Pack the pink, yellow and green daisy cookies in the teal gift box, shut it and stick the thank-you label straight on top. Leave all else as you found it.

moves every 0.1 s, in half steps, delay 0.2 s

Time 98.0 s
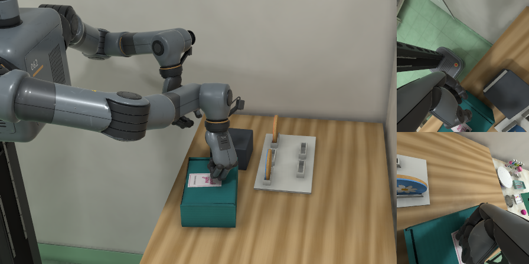C530 R501723589467589531542543420000t523544581i524548624m506544575r487540567e455644521 L486703627565566462567427486022t517472624i525434625m506434625r487460566e411671696

R465448424
R460454414
R460460412i500499500
R462464418
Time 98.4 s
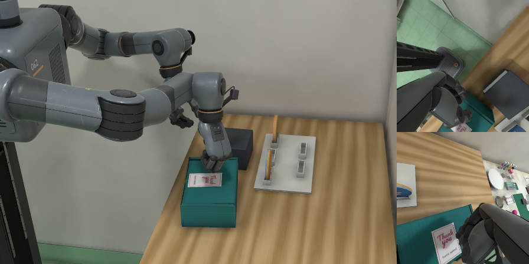C530 R495711577467589531542543420000t523544580i524548624m506544575r487540567e452636503 L485703627565566462566427486022t517472624i525434625m506434625r487460566e411671696

R465468428
R476478447e474478453
R485488469
R493494486
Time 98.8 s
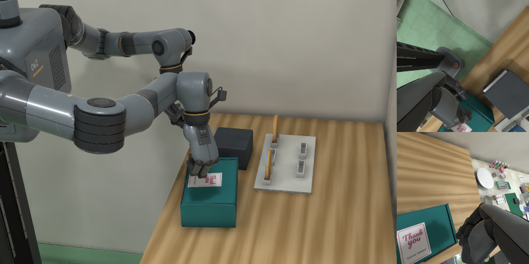C530 R488703560467589531542543420000t523544580i523547624m506544575r487540567e445631488 L485703626565566462566427486022t517472624i525434625m506434625r487460566e411671696

hold
hold
hold
hold
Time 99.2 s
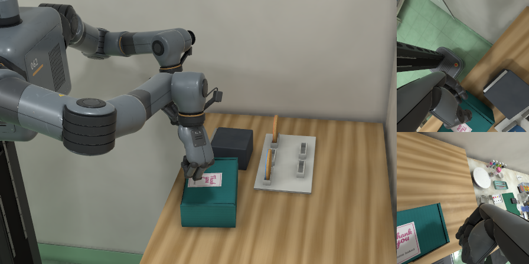C530 R486702557467589531542543420000t523544580i523547624m506544575r487540567e444630486 L486703627565566462567427486022t517472624i525434625m506434625r487460566e411671696

hold
hold
hold
hold
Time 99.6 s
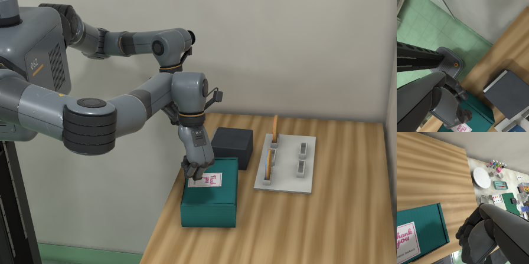C530 R486702557467589531542543420000t523544580i523547624m506544575r487540567e444630486 L485703626565566462567427486022t517472624i525434625m506434625r487460566e411671696

hold
hold
hold
hold
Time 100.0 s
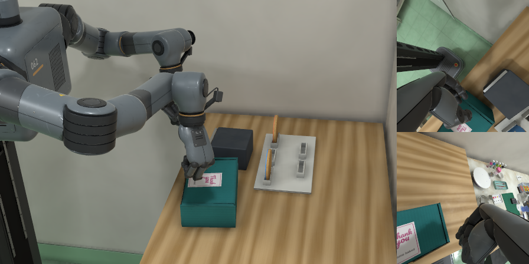C530 R486702557467589530542543420000t523544580i523547624m506544575r487540567e444630486 L486703627565566462567427486022t517472624i525434625m506434625r487460566e411671696

done
